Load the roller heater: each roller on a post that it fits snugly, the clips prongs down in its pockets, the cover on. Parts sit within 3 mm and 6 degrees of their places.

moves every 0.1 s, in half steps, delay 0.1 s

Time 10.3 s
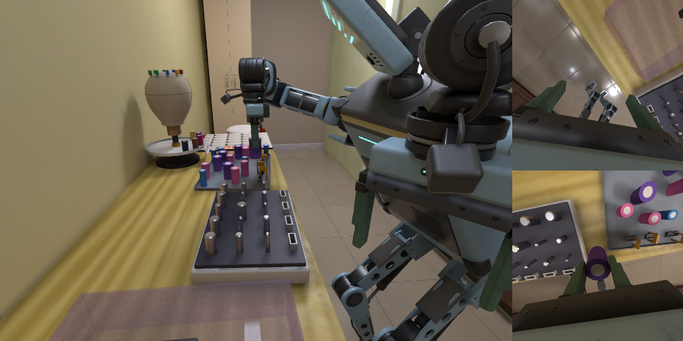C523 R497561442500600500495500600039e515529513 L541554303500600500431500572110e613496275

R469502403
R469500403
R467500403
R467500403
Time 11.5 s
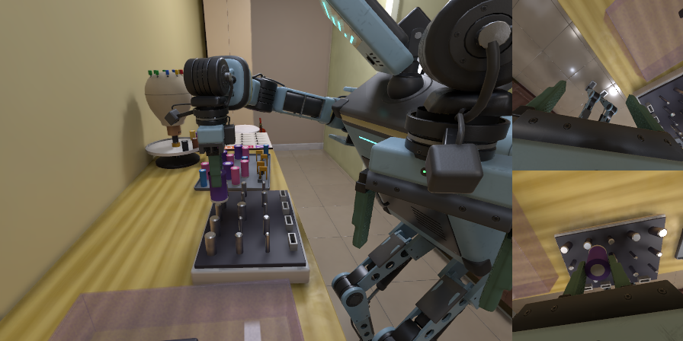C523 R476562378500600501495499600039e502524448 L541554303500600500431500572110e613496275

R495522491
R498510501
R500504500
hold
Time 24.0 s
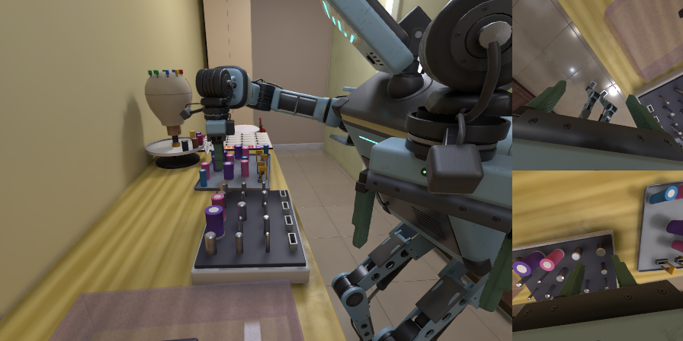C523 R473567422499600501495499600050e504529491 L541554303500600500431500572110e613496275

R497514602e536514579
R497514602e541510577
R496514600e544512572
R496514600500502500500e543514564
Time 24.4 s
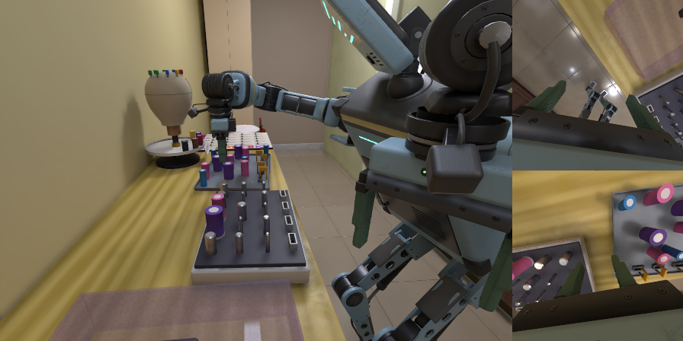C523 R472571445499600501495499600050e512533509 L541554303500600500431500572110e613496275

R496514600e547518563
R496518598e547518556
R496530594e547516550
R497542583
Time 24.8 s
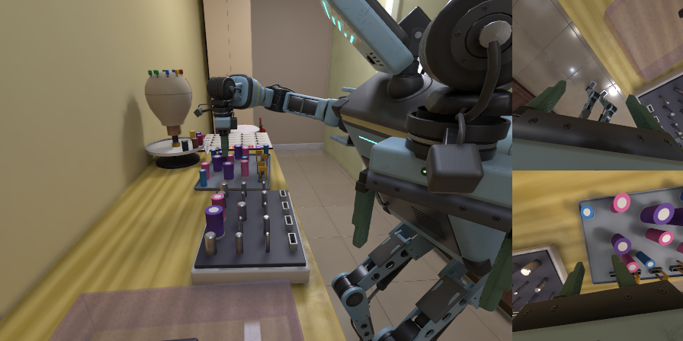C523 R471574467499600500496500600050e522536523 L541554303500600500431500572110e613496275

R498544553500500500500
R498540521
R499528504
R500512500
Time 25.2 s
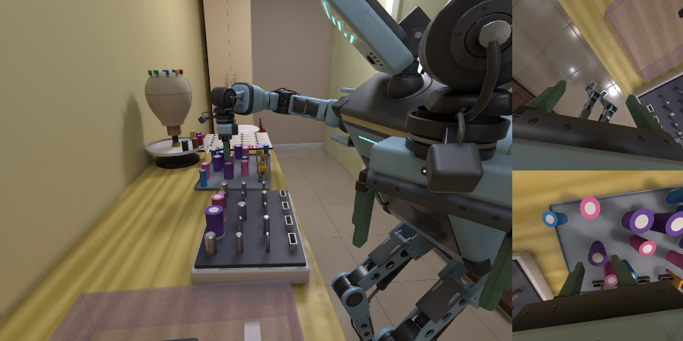C523 R471583480500600500496500600050e529540529 L541554303500600500431500572110e613496275

R500504500
hold
hold
hold
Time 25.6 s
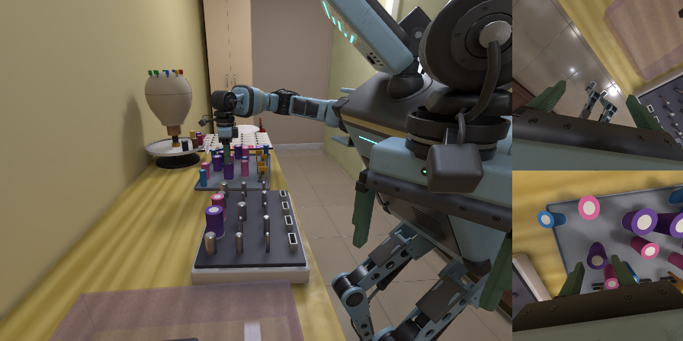C523 R471585480500600500496500600050e529540530 L541554303500600500431500572110e613496275

R500512500
R500528500
R502536499
R502534499
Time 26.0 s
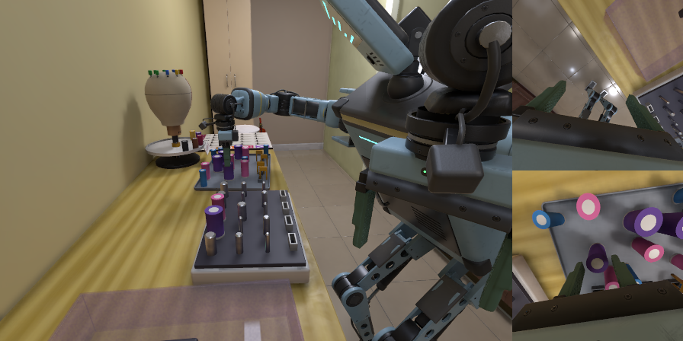C523 R471589480500600500496500600050e529541530 L541554303500600500431500572110e613496275

R500526500
R500516500
hold
hold
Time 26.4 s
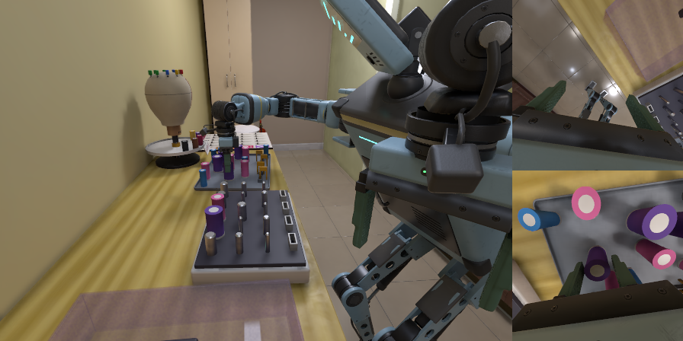C523 R471594480500600500496500600050e529543530 L541554303500600500431500572110e613496275

R500500500500500500486
hold
hold
hold
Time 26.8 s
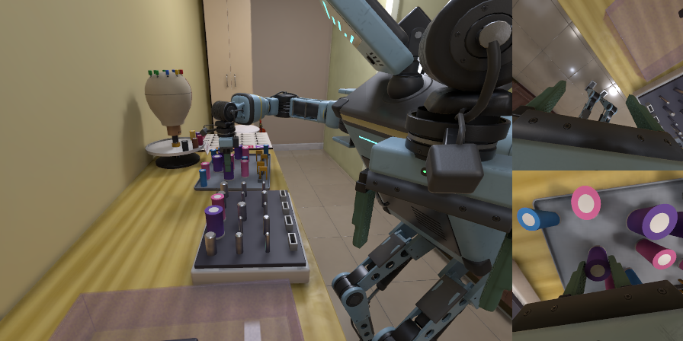C523 R471594480500600500496500600039e529543530 L541554303500600500431500572110e613496275

R500496500
R500476500
R500450500
R500422500
R499404498e491468490 Le502500499
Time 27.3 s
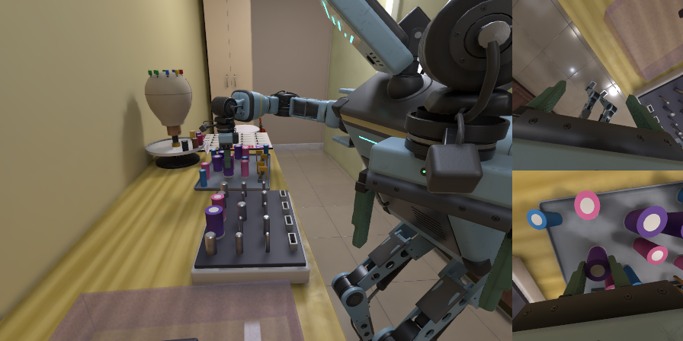C523 R471589480500600500496500600039e529542530 L541554303500600500431500572110e613496275

R500400487
R501404470
R503430442
R502456415
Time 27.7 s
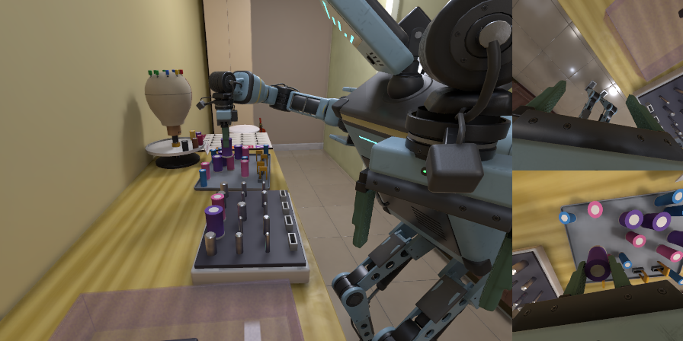C523 R471567477500600500496500600039e526535526 L541554303500600500431500572110e613496275

R502480401e455474445
R504496396
R504500396
R504502396
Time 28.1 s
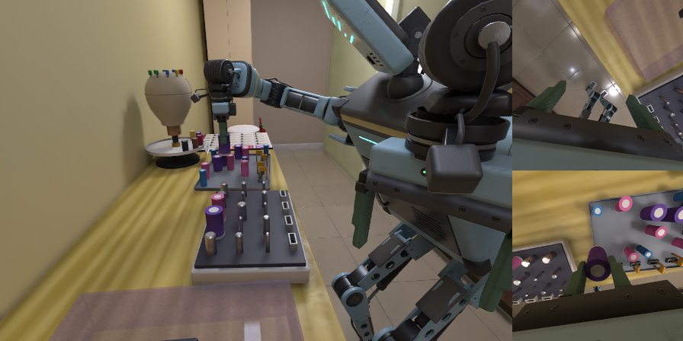C523 R472561456500600501496499600039e516530514 L541554303500600500431500572110e613496275

R504500396
R506500393
R504500394e468486420
R505502398e474482418
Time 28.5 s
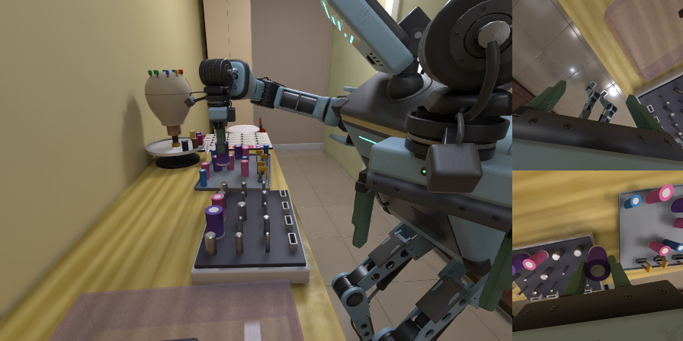C523 R473561433500600501496499600039e507528498 L541554303500600500431500572110e613496275

R506508400
R504516406
R502530434
R500538468
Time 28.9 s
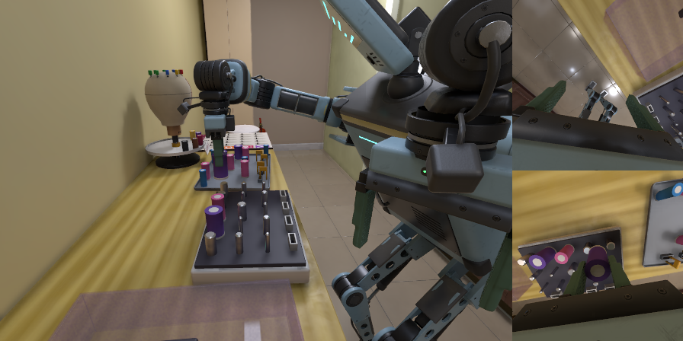C523 R474563410500600501496499600039e502526480 L541554303500600500431500572110e613496275

R501526491
R500512500
hold
hold
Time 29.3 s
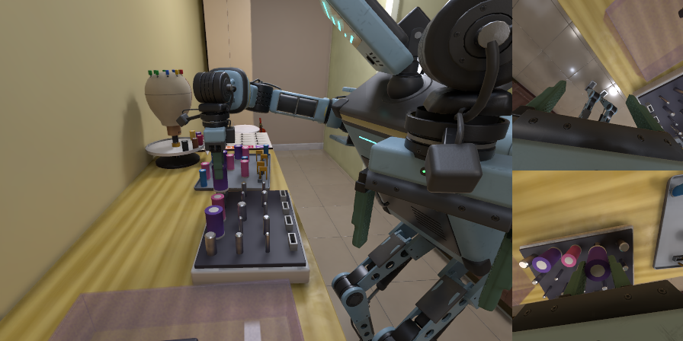C523 R474569406500600500496500600039e500528477 L541554303500600500431500572110e613496275

hold
hold
R500506500
R499512498
R499516498
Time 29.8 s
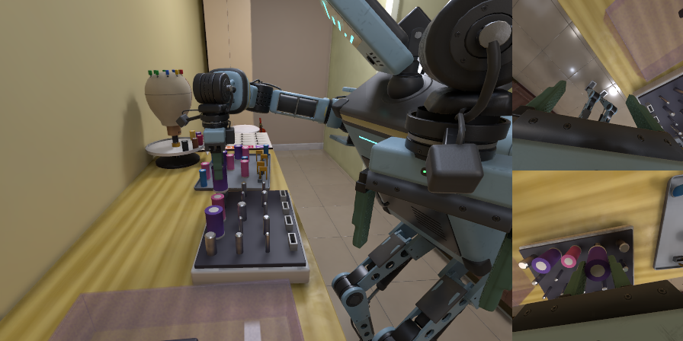C523 R474569406500600500496500600039e500529477 L541554303500600500431500572110e613496275

R500520500
R501528502
R500538500
R500546500
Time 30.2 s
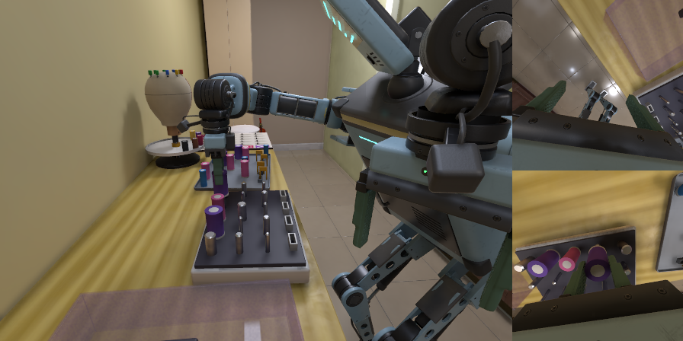C523 R474573406499600500496500600039e500531477 L541554303500600500431500572110e613496275

R500548500
R500546500
R500542500
R500530500
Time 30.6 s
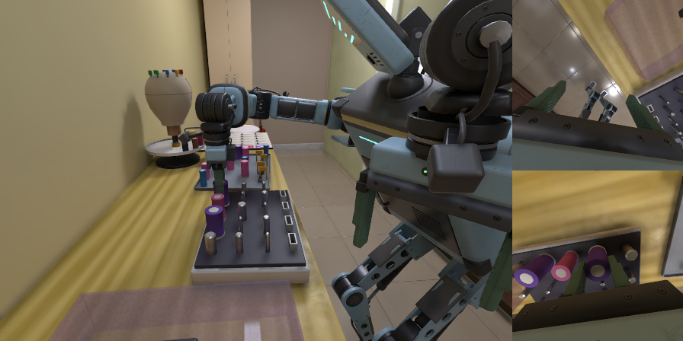C523 R474581406499600500496500600039e500535478 L541554303500600500431500572110e613496275

hold
hold
R500510500
R500506500499500498510
R500504500499500498509
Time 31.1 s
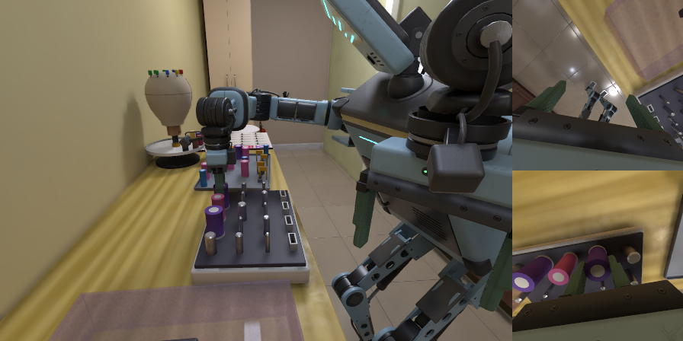C523 R474583406499600500496500600039e500536478 L541554303500600500431500572110e613496275

hold
hold
R500494500
R500476500
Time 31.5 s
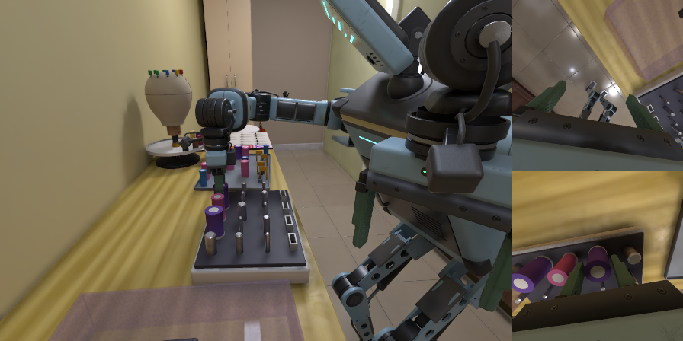C523 R474583406500600500496500600048e500536478 L541554303500600500431500572110e613496275

R500452500e503470497 Le498500501
R499426503
R495414512500500500493
R487440544
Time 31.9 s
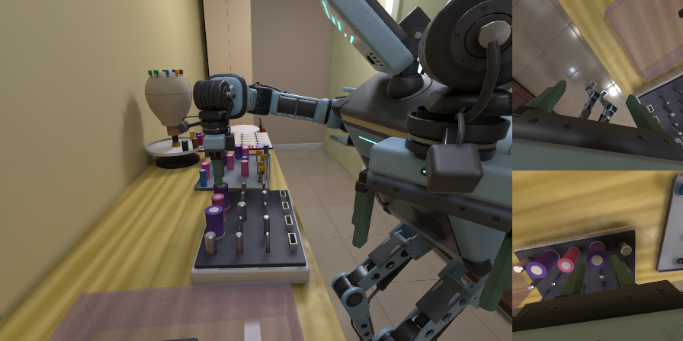C523 R474570406500600500496500600047e500530478 L541554303500600500431500572110e613496275

R472478578
R468502596
R466514599
R468518596e521508565
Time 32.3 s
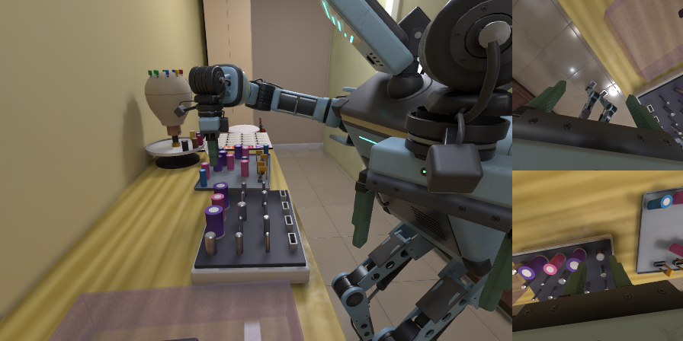C523 R468566424500600499496501600041e503529488 L541554303500600500431500572110e613496275

R467518594
R468516596501500502500
R468518596
R467516594
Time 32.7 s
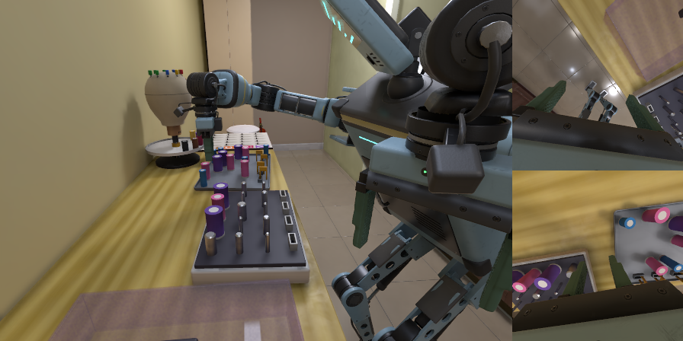C523 R461570445500600500496500600041e508531502 L541554303500600500431500572110e613496275

R468516596
R468518596
R467520594
R468530590e517510526
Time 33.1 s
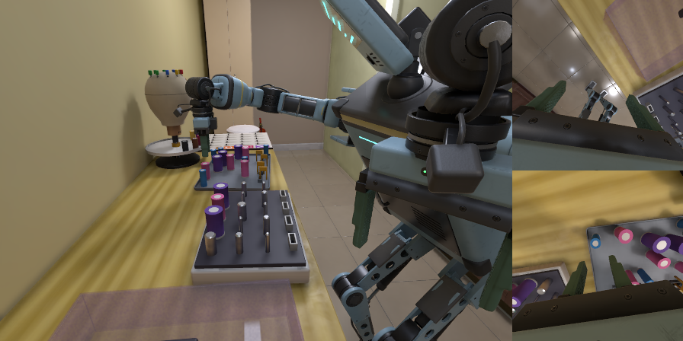C523 R454574467500600500496500600041e513535512 L541554303500600500431500572110e613496275

R474542577e516510524
R484546549
R492542521
R497526505
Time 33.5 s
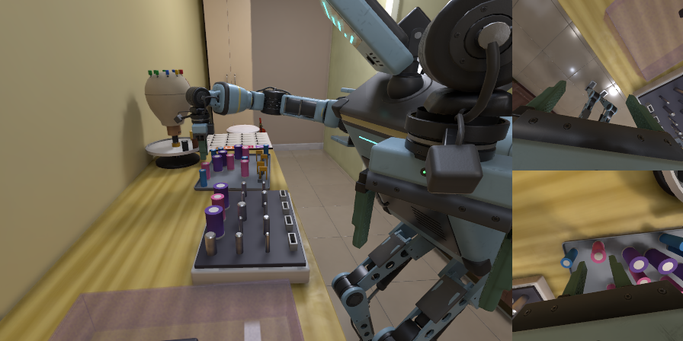C523 R449583481500600500496500600041e516538517 L541554303500600500431500572110e613496275

R500512500
R500504500
hold
hold
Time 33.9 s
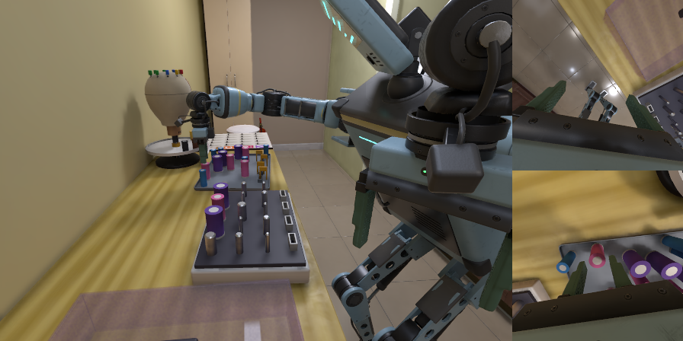C523 R449585481500600500496500600041e517539517 L541554303500600500431500572110e613496275

hold
R499512498
R500526500
R500534500502500499500
R502534499
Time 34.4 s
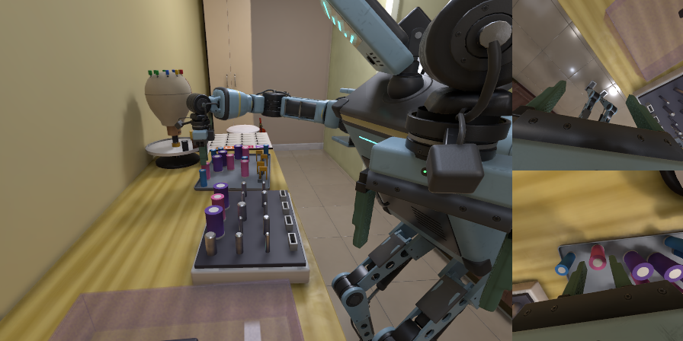C523 R449588481499600500496500600041e517540517 L541554303500600500431500572110e613496275

R502526499
R501514502
R500506500
hold
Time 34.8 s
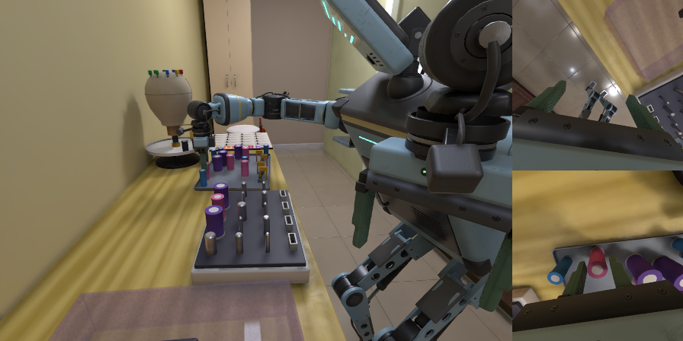C523 R449594481500600501496499600041e517542517 L541554303500600500431500572110e613496275

R500500500500500500487
hold
hold
hold
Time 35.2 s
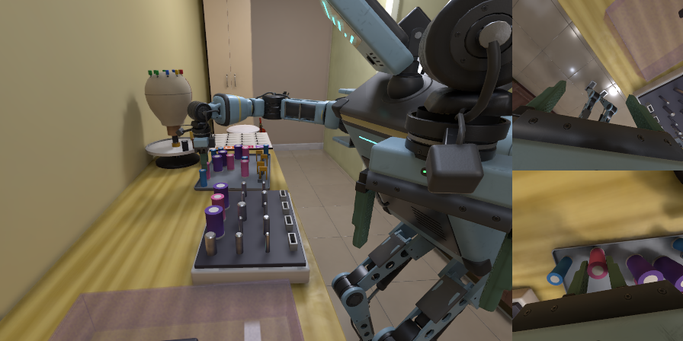C523 R449594481500600501496499600031e517542517 L541554303500600500431500572110e613496275

R500496500500500500496
R500474500
R500448500
R500420500
R499398496
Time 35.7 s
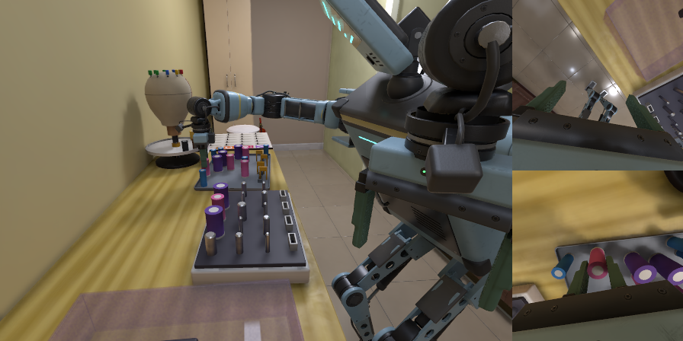C523 R449588481500600501496499600031e517540517 L541554303500600500431500572110e613496275

R505394484
R512404465e491456478
R522434436
R528462411
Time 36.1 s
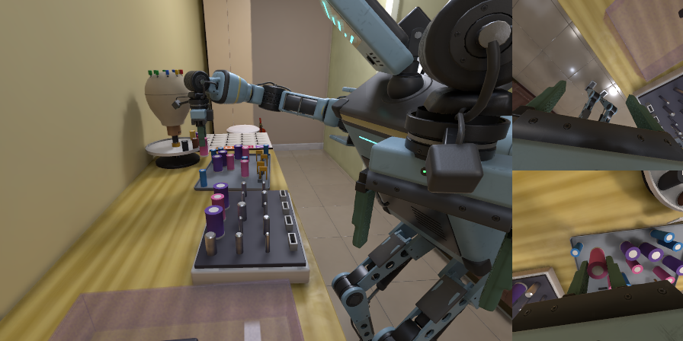C523 R450566477500600501496499600031e515532514 L541554303500600500431500572110e613496275

R531486400500500500500
R534496397
R536502396
R534502397e476488451
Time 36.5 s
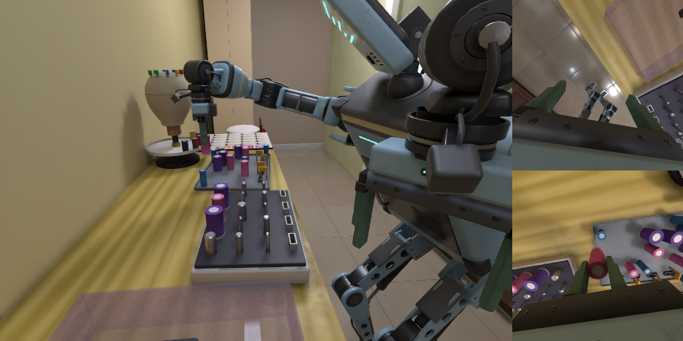C523 R457561456499600501496499600031e511529506 L541554303500600500431500572110e613496275

R534500395e476486445
R534500397e477488442
R534500397
R534500397
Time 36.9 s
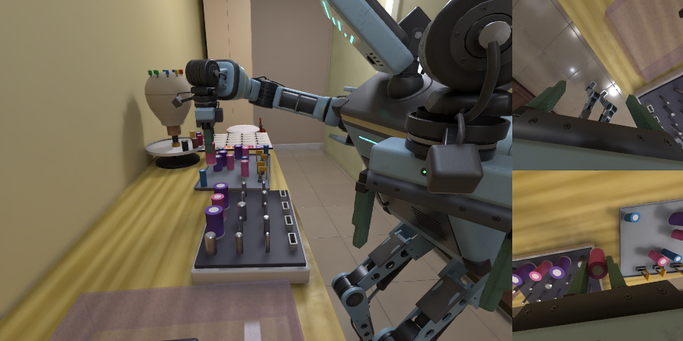C523 R465561433499600501496499600031e506527494 L541554303500600500431500572110e613496275

R534500397
R534500397
R534500397
R534500395e496486415
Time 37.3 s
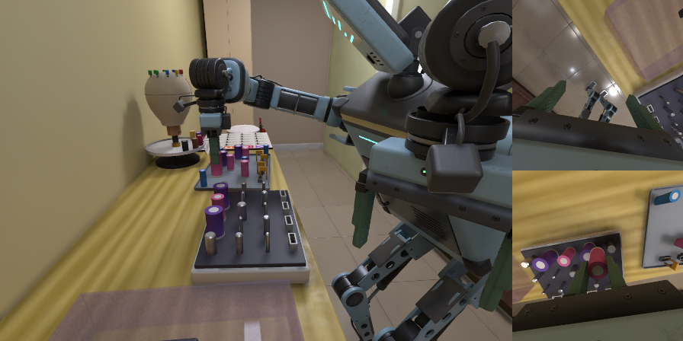C523 R472561410499600501496499600031e501525478 L541554303500600500431500572110e613496275

R534500397
R534500397
R534498397
R534502397
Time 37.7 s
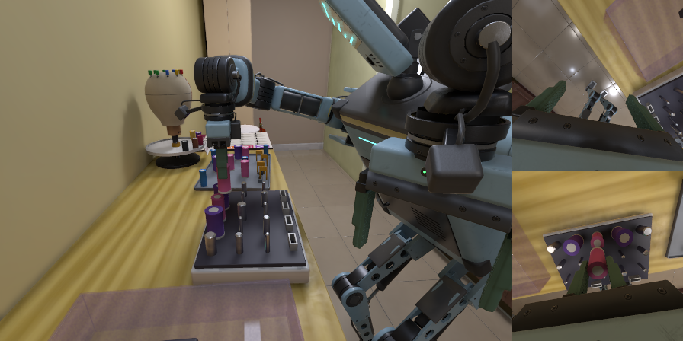C523 R480561386499600501496499600031e501523458 L541554303500600500431500572110e613497275

R532506397
R530514404
R522530432
R512538465
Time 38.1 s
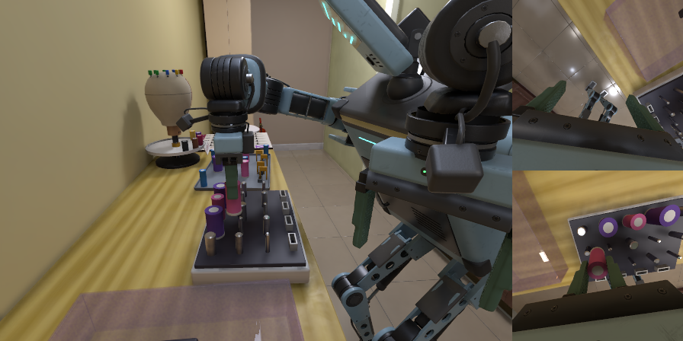C523 R487563364500600501496499600031e506523436 L541554303500600500431500572110e613497275

R505528488
R499514498
hold
hold
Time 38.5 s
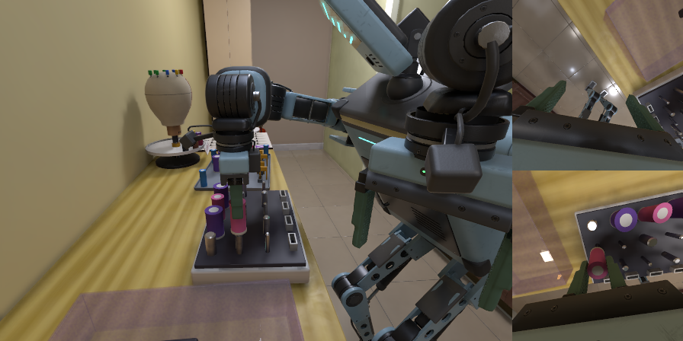C523 R489569359499600501496499600031e507526433 L541554303500600500431500572110e613497275

R500500500
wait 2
R500506500
R500512500
R500518500
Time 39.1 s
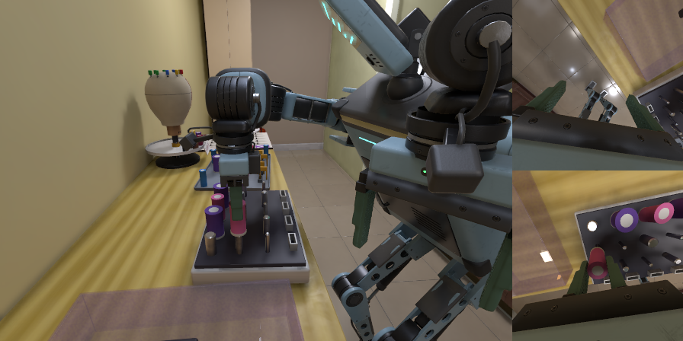C523 R489570359499600501496499600031e507527433 L541554303500600500431500572110e613497275

R500522500
R500528500
R500534500
R500540500
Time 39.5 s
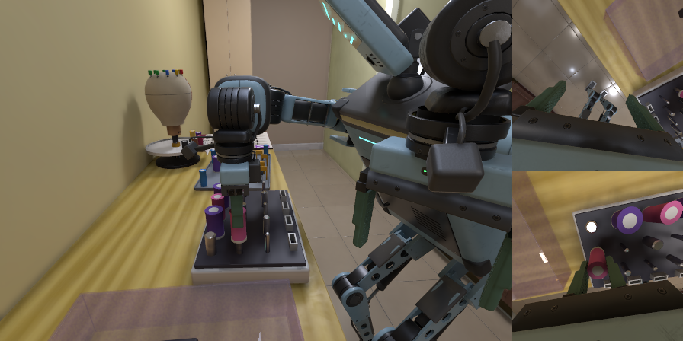C523 R489575359499600501496499600031e506529433 L541554303500600500431500572110e613497275

R500542500
R500542500
R500536500
R500524500
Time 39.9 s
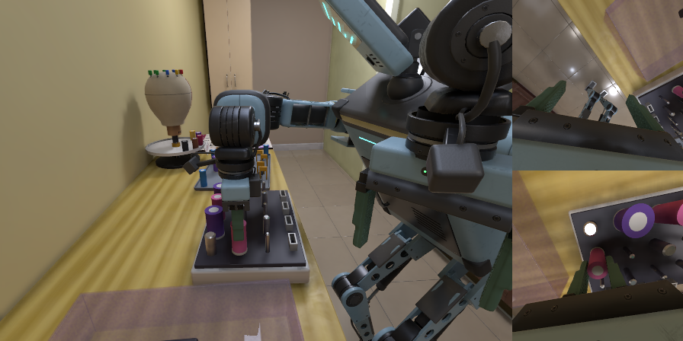C523 R489582359499600501496499600031e505533434 L541554303500600500431500572110e613497275

R500516500
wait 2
R500510500
R500506500500500500510
R500504500500500500509
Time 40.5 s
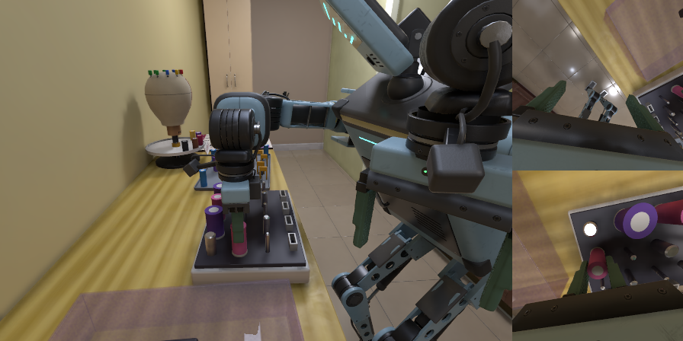C523 R489582359499600500496500600032e505534434 L541554303500600500431500572110e613497275

hold
hold
R502494499
R500474500
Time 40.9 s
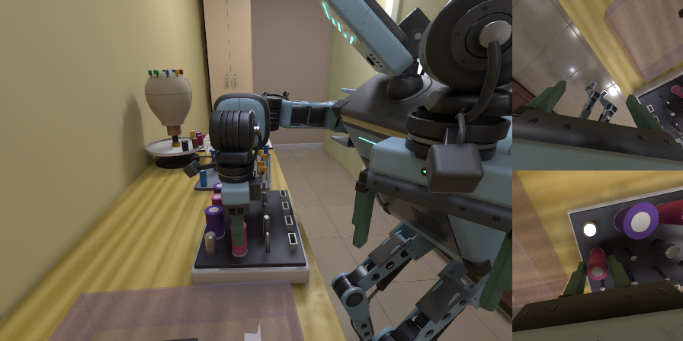C523 R489583359499600500496500600040e505534434 L541554303500600500431500572110e613497275

R500448500
R499420503
R494408514500500500494e509446503
R482438550
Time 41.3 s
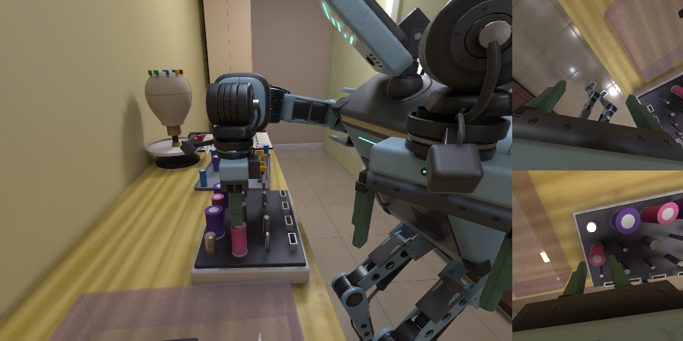C523 R488569360499600500496500600040e506528433 L541554303500600500431500572110e613497275

R467476586
R459504603
R461512603
R463514602
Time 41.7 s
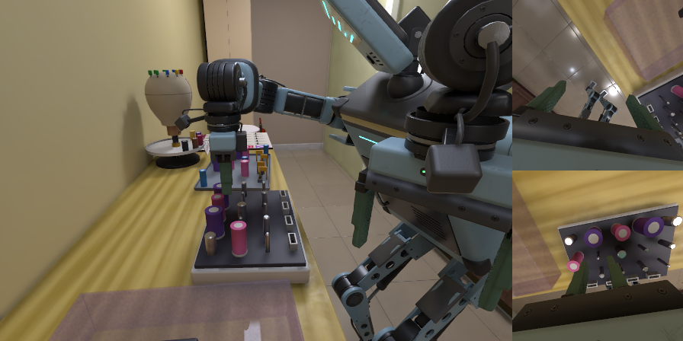C523 R481565378499600500496500600034e502524448 L541554303500600500431500572110e613496275

R463512600
R461514603
R461514603e505506587
R461514601
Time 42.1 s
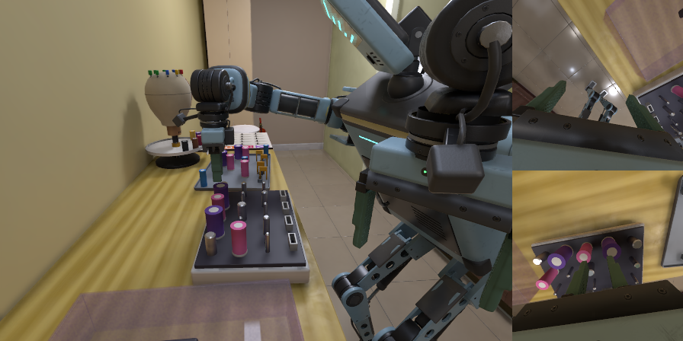C523 R473568401499600500496500600034e500527469 L541554303500600500431500572110e613496275

R461512601
R463512602
R461514603
R461514601
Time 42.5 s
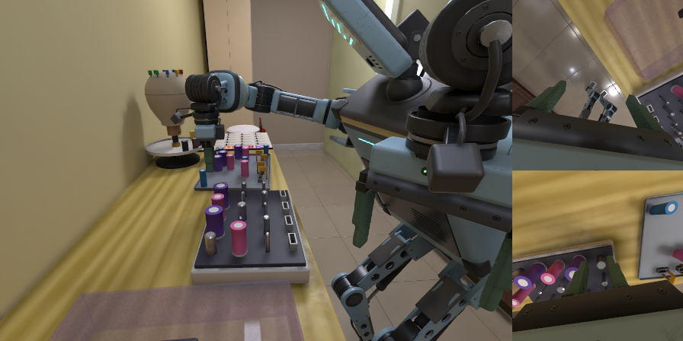C523 R465571424499600500496500600034e502530487 L541554303500600500431500572110e613497275

R461514603
R461514603e521508554
R463516600e522504548
R464526598
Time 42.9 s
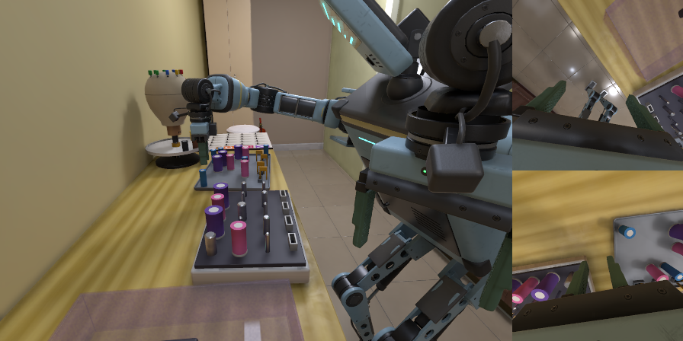C523 R456573447499600500496500600034e507533501 L541554303500600500431500572110e613497275

R468538590
R477544560
R488546529
R495532510
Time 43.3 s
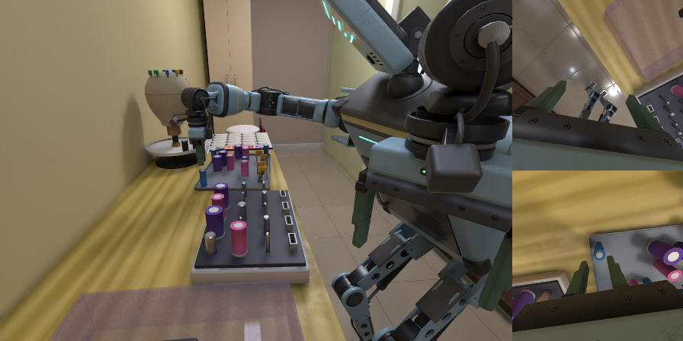C523 R450582463500600500496500600034e511537509 L541554303500600500431500572110e613496275

R498514501
R499504498
hold
hold
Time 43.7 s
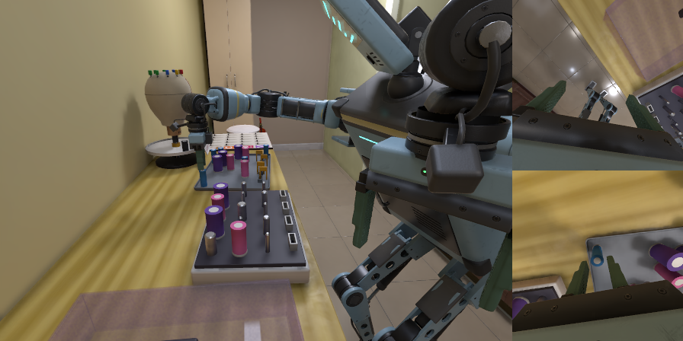C523 R450585464499600500496499600034e511539509 L541554303500600500431500572110e613496275

R502514499
R502528499
R500534500
R499532498
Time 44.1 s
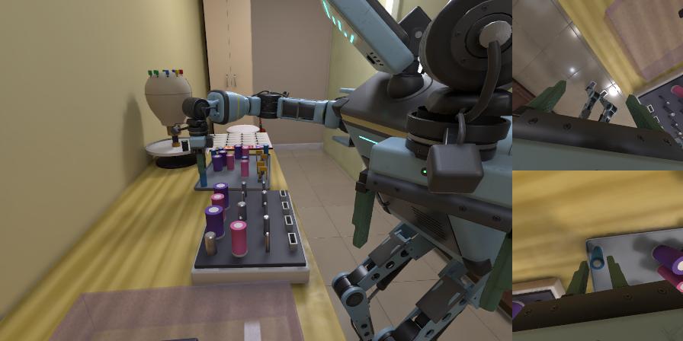C523 R450589464499600501496499600034e511540510 L541554303500600500431500572110e613496275

R499526498
R500516500
hold
R500502500
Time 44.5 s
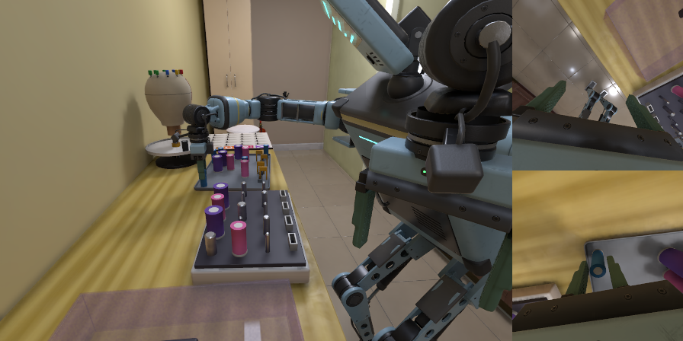C523 R450594463499600501496499600034e511542510 L541554303500600500431500572110e613496275

R500500500500500500487
hold
hold
hold
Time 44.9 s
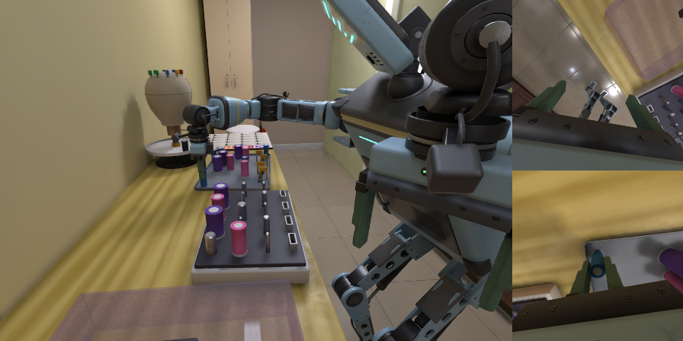C523 R450594463499600501496499600024e511542510 L541554303500600500431500572110e613496275

R500496500
R500476500500500500496
R499452498
R503426495
R505408490e497458490
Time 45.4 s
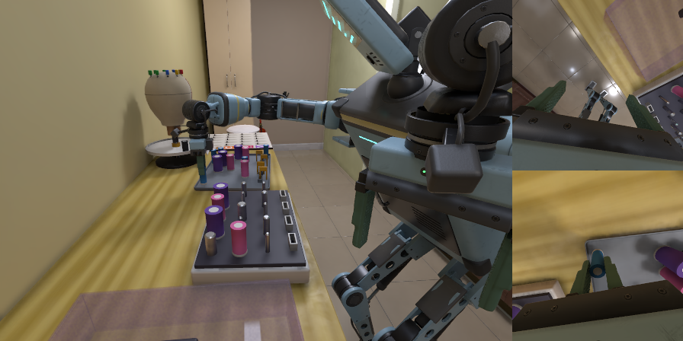C523 R450589463499600500496500600024e511540510 L541554303500600500431500572110e613496275

R508402479e496452482
R514408466
R525426446
R531448427
